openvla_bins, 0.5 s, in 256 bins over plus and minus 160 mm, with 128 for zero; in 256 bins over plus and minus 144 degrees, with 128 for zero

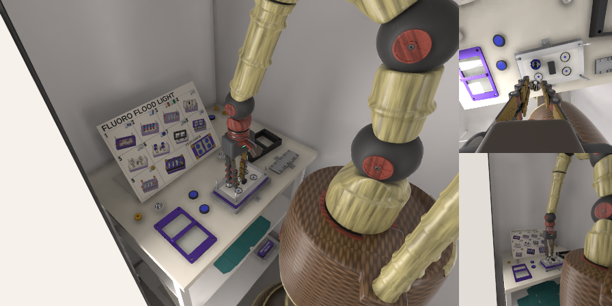R 26 81 912, 0 76 64, 78 -40 48, 28. Base. Camera 775, 0 -75 -66

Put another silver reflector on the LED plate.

131 143 147 128 129 129 35 128 128 128
